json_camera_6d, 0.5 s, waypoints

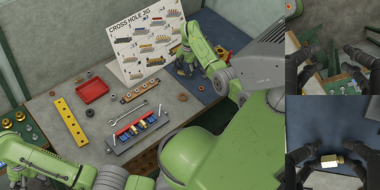R 201 -119 1598, -1 61 79, 79 49 -37, 33, tips 18 -25 147, 18 24 147, -18 27 147, -18 -27 147. L -375 298 1123, -1 61 79, -97 20 -16, 35, tips 18 26 147, 18 -25 146, -18 -26 146, -18 25 146. Base. Camera 1210, 1 -61 -79
{"right": {"position": [0.201, -0.119, 1.598], "rotation": [0.612, -0.624, 0.486, 0.791, 0.490, -0.367], "gripper": 0.033, "thumb": [0.018, -0.025, 0.147], "index": [0.018, 0.024, 0.147], "middle": [-0.018, 0.027, 0.147], "ring": [-0.018, -0.027, 0.147]}, "left": {"position": [-0.375, 0.298, 1.123], "rotation": [0.254, 0.767, -0.589, -0.967, 0.197, -0.161], "gripper": 0.035, "thumb": [0.018, 0.026, 0.147], "index": [0.018, -0.025, 0.146], "middle": [-0.018, -0.026, 0.146], "ring": [-0.018, 0.025, 0.146]}, "base": [0.000, 0.000, 0.000]}

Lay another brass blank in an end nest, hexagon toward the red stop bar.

{"right": {"position": [0.201, -0.123, 1.593], "rotation": [0.611, -0.625, 0.486, 0.792, 0.489, -0.367], "gripper": 0.047, "thumb": [0.018, -0.031, 0.147], "index": [0.018, 0.032, 0.147], "middle": [-0.018, 0.026, 0.145], "ring": [-0.018, -0.026, 0.145]}, "left": {"position": [-0.375, 0.298, 1.123], "rotation": [0.254, 0.767, -0.588, -0.967, 0.198, -0.160], "gripper": 0.035, "thumb": [0.018, 0.026, 0.147], "index": [0.018, -0.026, 0.146], "middle": [-0.018, -0.025, 0.146], "ring": [-0.018, 0.025, 0.146]}, "base": [0.000, 0.000, 0.000]}
